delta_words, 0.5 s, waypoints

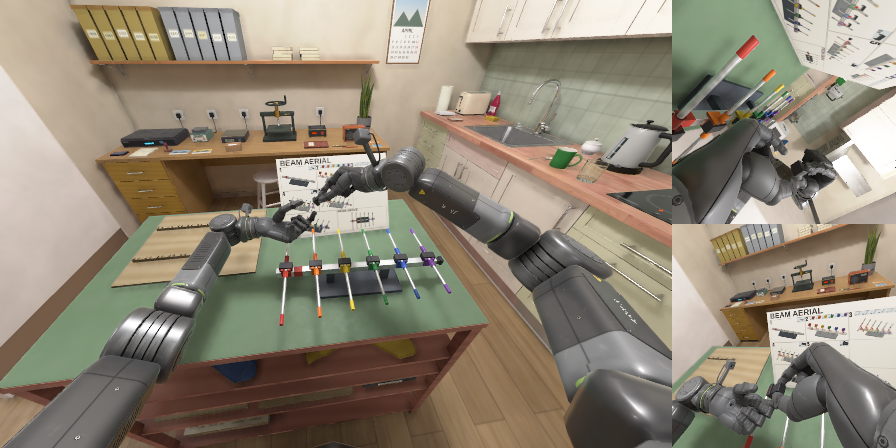R -33 300 508, -76 64 -7, -10 0 100, 3, tips 15 34 124, 16 58 126, 7 45 63, -10 42 56, -22 42 51. L -79 339 502, 76 -64 7, -64 -76 -6, 21, tips 15 -22 124, 15 -72 126, 6 -44 74, -10 -40 66, -21 -39 59. Base. Head -12 36. Camera 556, 0 61 79, 100 0 0

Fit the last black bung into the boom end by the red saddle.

R left 2 down 1 away 1 tipaway 0 close 2t502512496i502487496r500499501l501500500 L right 5 up 4 away 1 tipaway 0 close 2t500498500i500502500m500501499r500500500l501500499 B500500500
